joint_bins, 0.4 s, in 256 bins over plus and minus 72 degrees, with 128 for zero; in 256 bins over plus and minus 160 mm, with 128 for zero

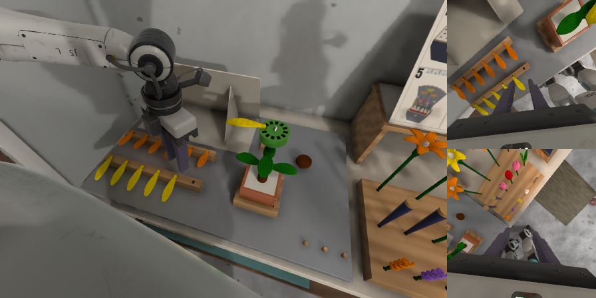R joints 133 68 -104 120 -63 104 104, 335 -300 1103, 0 0 -100, -77 -64 0, 63. L joints 109 66 -115 125 -87 81 39, 354 281 917, -3 1 -100, -31 -95 0, 37. Torso joints 366. Base. Head 28 50. Camera 138 36 1330, 56 30 -77, 47 -88 0

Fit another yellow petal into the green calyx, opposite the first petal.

128 128 128 128 128 128 128 126 109 142 118 136 100 111 173 74 128 128 128 128 128 128
